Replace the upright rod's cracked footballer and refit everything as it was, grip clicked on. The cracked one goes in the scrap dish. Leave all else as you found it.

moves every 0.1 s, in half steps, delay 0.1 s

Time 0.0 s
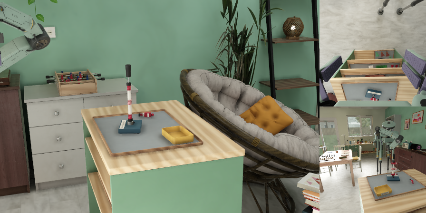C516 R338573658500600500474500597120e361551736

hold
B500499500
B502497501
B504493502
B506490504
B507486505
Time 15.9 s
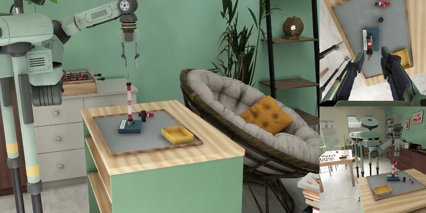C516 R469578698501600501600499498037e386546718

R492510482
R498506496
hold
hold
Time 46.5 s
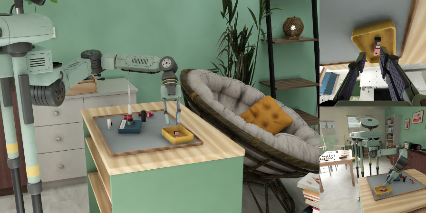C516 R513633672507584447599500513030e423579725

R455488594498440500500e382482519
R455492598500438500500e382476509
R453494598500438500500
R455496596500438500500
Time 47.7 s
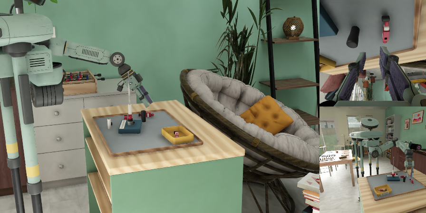C516 R484631735554584493513500599030e365559721

R486524530502494502500
R494516510
R498506502
hold
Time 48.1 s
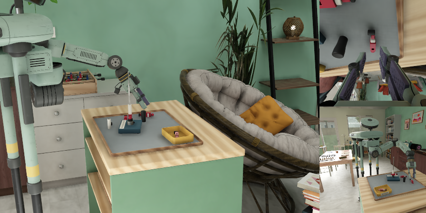C516 R481635741554584496508500600030e363560720

hold
R508508498
R514518498
R514530500
R510536500
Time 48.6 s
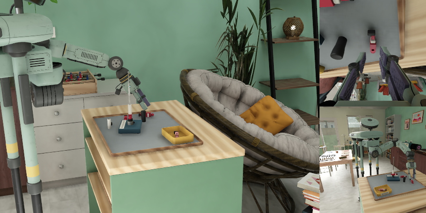C516 R482637740554584496508500600030e365560721

R504530500
R500522500
R500512500
hold
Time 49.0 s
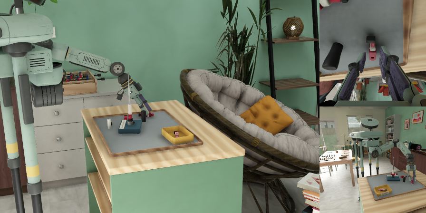C516 R483644740554584496508500600030e367563723

hold
R500500500500500500480
hold
hold
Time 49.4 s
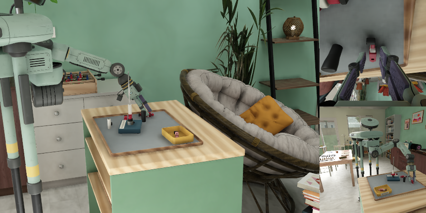C516 R483644740554584496508500600028e367563723

hold
hold
hold
hold
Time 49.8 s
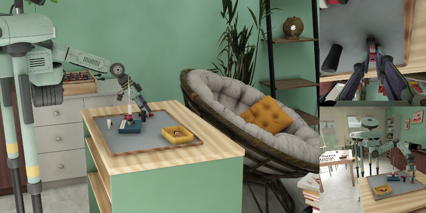C516 R483644740554584496508500600014e367563723

R500500500500500500495
hold
hold
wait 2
R500482500
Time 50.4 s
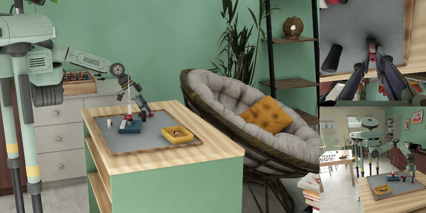C516 R483644740554584496508500600014e367563723

R500460500
R498432500500504500500e486488490
R500410498500514500500
R498400496498530500500
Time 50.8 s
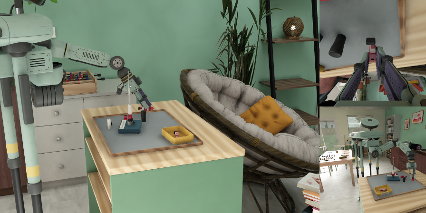C516 R483634740554584495510500600014e366560721

R498398492498548500500
R498394486498558500500
R496396482500562500500
R494394476500564500500
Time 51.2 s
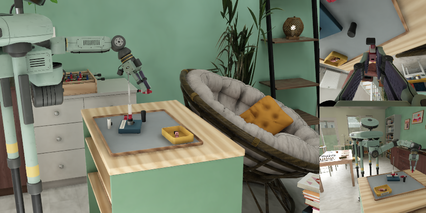C516 R482612738549584477543500590014e366562722

R492396470498564500500
R488400462498564500500
R484406454500564500500
R479414440500564500500
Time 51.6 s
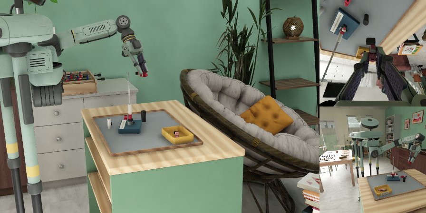C516 R480590732534584457579500561014e377561724

R475426426498564500500
R471448414498562500500
R467466406500562502500
R465486404500550502500
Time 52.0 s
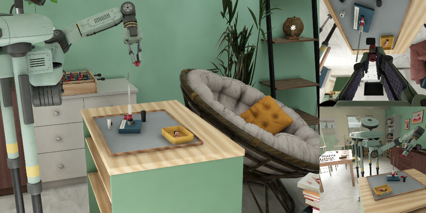C516 R474576716512584447598499521014e385557724

R467500410498536502500
R475510434498518500500
R486514456498508500500
R494510480
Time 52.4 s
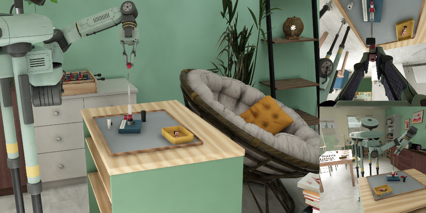C516 R468576699500584446600500499014e384556724

hold
R500500500
hold
R500502500
R500508500
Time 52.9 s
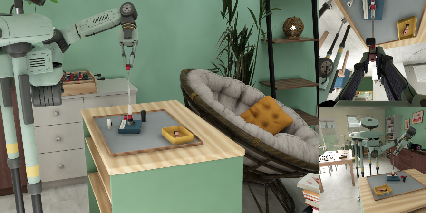C516 R467577698499584445600500498014e383557724

R500518500
R500526500
R500534500
R500554500
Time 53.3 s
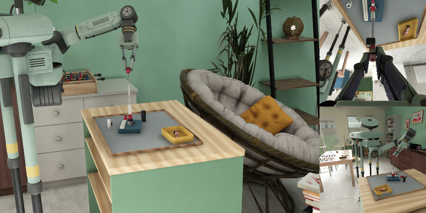C516 R467581698499584445600500498014e383558724

R500578500e488544516
R500598500
R500608500
R500602500
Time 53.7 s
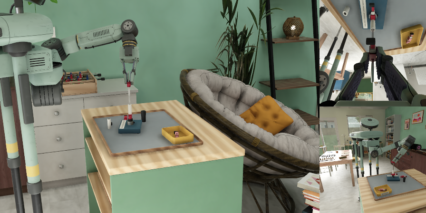C516 R467599698499584445600500498014e380567727

R500582500
R500560500
R500534500
R500516500
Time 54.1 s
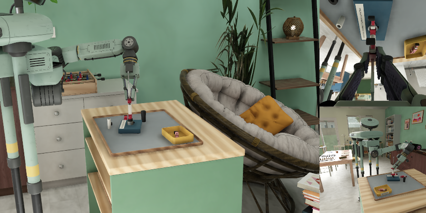C516 R467615698499584445600500498014e378575729

hold
hold
R500502500500498500516
hold
hold
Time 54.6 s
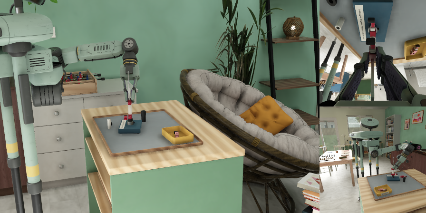C516 R467616698499584445600500499014e378576729

hold
hold
hold
R500488500
